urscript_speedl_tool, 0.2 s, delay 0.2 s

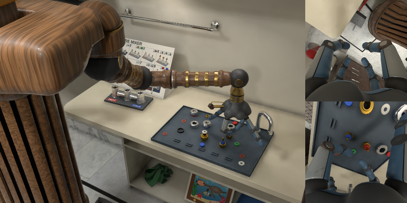R 311 992 1240, -1 100 -1, 76 1 65, 32, tips 0 -26 163, 140 0 163, 0 26 163, -146 0 158. L -534 791 1472, 0 100 0, 77 0 -63, 60, tips 0 40 179, 39 0 179, 0 -40 179, -40 0 179. Base. Camera 1067, -3 54 84, 100 6 0

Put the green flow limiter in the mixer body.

speedl(in_tool([-0.011, 0.003, 0.034, -0.01, -0.01, -0.02]), a=5) # right
rq_move(213) # right
set_thumb([0.000, 0.000, 0.000]) # right
set_index([0.000, 0.000, 0.000]) # right
set_middle([0.000, 0.000, 0.000]) # right
set_ring([0.000, 0.000, 0.000]) # right
speedl(in_tool([0.000, 0.000, 0.000, 0.00, 0.00, 0.00]), a=5) # left
rq_move(177) # left
set_thumb([0.000, 0.000, 0.000]) # left
set_index([0.000, 0.000, 0.000]) # left
set_middle([0.000, 0.000, 0.000]) # left
set_ring([0.000, 0.000, 0.000]) # left
set_base([0.000, 0.000, 0.00])
